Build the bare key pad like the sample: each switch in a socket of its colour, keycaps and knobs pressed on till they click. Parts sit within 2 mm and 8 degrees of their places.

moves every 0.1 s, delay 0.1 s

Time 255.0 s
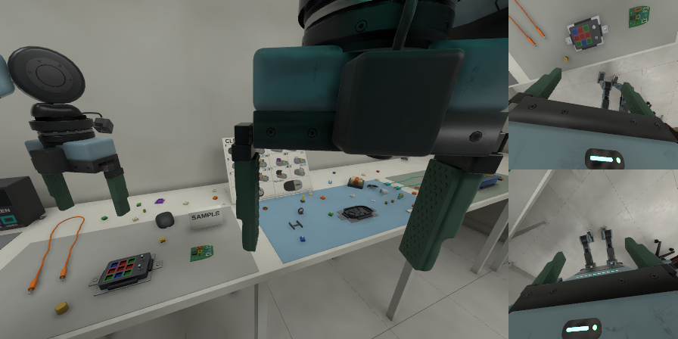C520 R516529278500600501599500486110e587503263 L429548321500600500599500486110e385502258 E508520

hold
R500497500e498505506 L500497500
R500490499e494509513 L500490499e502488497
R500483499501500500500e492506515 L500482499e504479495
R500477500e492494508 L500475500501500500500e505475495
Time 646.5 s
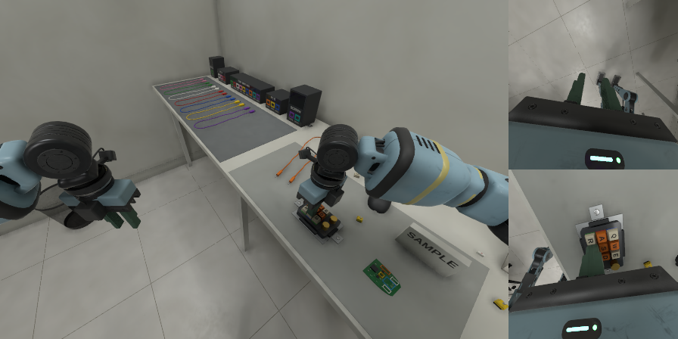C543 R542608320500600501581499559000e610560284 L428598305500600499600500501030e369555257 E500543

R499466517500500500540e492480508
R499471517500500500540
R499481515500500500528
R499491509
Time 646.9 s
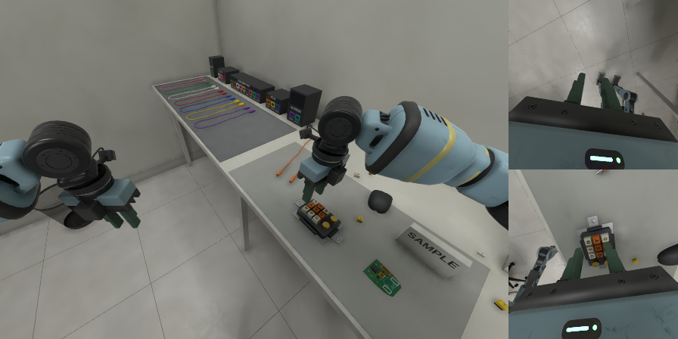C543 R541595326500600500581500559047e607553287 L428598305500600499600500501030e369555257 E500543

hold
R500500500
hold
hold
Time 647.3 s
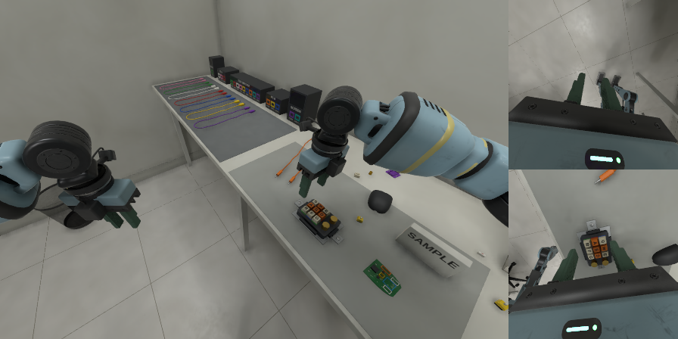C543 R541593329500600500581500559060e605552287 L428598305500600499600500501030e369555257 E500543

hold
hold
hold
hold
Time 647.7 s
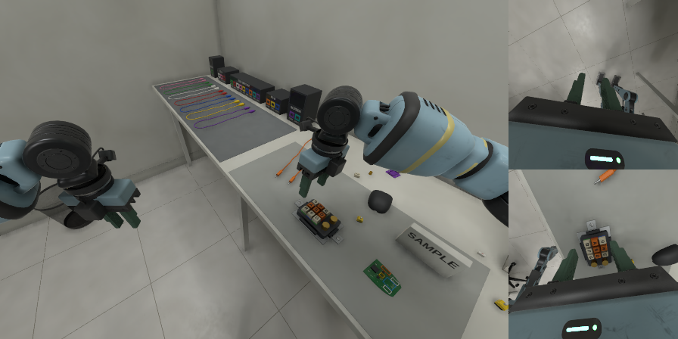C543 R541593329500600500581500559060e605552287 L428598305500600499600500501030e369555256 E500543

hold
hold
hold
hold
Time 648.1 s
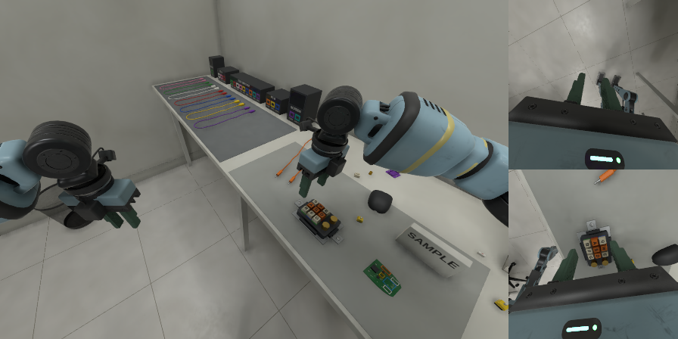C543 R541593329500600500581500559060e605552287 L428598305500600499600500501030e369555256 E500543

done
